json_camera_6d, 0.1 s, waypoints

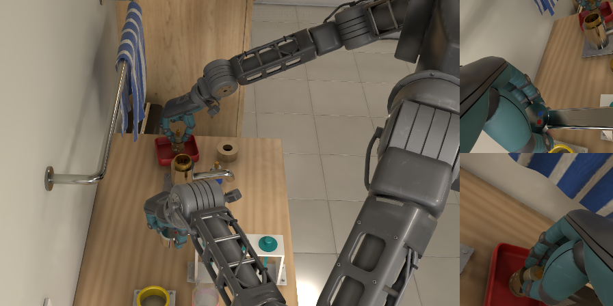R -138 -44 1630, -5 73 69, -99 -14 7, 15, tips 15 30 124, 24 58 125, 6 62 125, -10 43 55. L -116 159 1210, -5 73 68, 62 56 -55, 36, tips 15 -20 124, 24 -71 125, 6 -70 126, -10 -43 56. Base. Camera 1155, 5 -73 -68
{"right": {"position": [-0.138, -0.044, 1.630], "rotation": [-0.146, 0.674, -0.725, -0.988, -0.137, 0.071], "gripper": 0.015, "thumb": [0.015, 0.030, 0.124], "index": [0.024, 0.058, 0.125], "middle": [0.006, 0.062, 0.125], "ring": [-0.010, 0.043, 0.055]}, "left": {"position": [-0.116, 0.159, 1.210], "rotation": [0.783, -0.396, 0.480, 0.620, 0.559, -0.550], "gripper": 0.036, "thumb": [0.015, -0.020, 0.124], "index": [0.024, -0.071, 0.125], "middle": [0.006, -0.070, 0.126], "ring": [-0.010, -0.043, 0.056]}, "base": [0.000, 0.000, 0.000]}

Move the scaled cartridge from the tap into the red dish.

{"right": {"position": [-0.138, -0.040, 1.634], "rotation": [-0.136, 0.676, -0.725, -0.989, -0.132, 0.063], "gripper": 0.000, "thumb": [0.017, 0.045, 0.119], "index": [0.023, 0.051, 0.122], "middle": [0.005, 0.053, 0.121], "ring": [-0.010, 0.043, 0.055]}, "left": {"position": [-0.117, 0.159, 1.210], "rotation": [0.778, -0.398, 0.486, 0.626, 0.557, -0.546], "gripper": 0.021, "thumb": [0.019, -0.054, 0.113], "index": [0.021, -0.052, 0.120], "middle": [0.007, -0.054, 0.120], "ring": [-0.010, -0.042, 0.056]}, "base": [0.000, 0.000, 0.000]}
